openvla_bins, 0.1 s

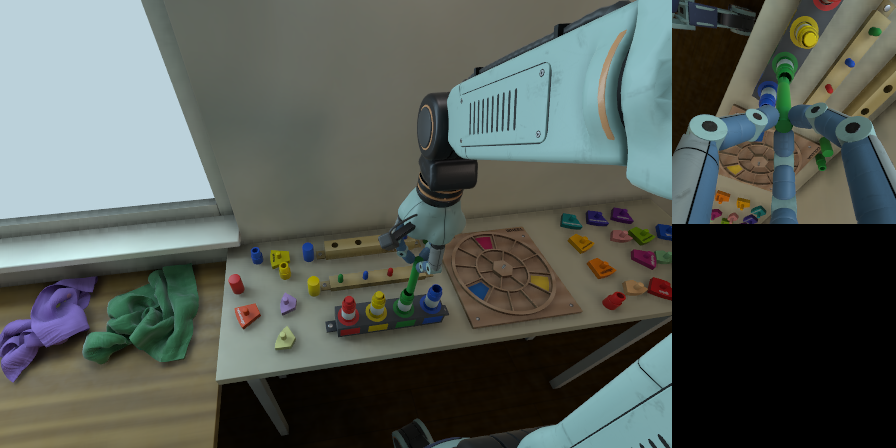R 140 59 553, 2 67 74, -15 -73 67, 10, tips 0 -13 146, 11 6 147, -11 6 146. Base. Camera 661, 0 -67 -74

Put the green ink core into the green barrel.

128 129 130 128 127 129 0 128 128 128 128 128 128 128 128 128 128 128 128
